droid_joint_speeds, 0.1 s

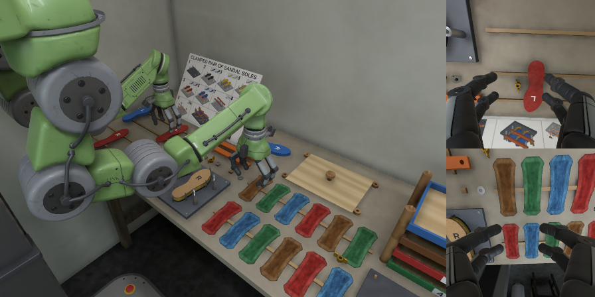R joints 10 -26 86 48 128 137 -151, 468 -264 125, 1 0 -100, -1 -100 0, 57, tips 18 -36 138, 18 37 137, -18 37 137, -18 -37 137. L joints 2 3 39 72 117 152 26, 522 210 95, -1 -1 -100, -1 100 -1, 77, tips 19 47 147, 18 -46 147, -18 -47 146, -18 47 146. Torso joints 739. Base. Camera -74 -647 709, 59 55 -59, 67 -74 -1

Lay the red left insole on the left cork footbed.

[0.00, -0.01, 0.01, 0.00, 0.00, 0.00, 0.00, 0.55, 0.000, 0.000, 0.000, 0.000, 0.000, 0.000, 0.000, 0.000, 0.000, 0.000, 0.000, 0.000, 0.41, 0.57, -0.57, -0.29, 0.51, -0.65, 0.05, 0.39, 0.000, 0.000, 0.000, 0.000, 0.000, 0.000, 0.000, 0.000, 0.000, 0.000, 0.000, 0.000, 0.000, 0.000, 0.000, 0.00]
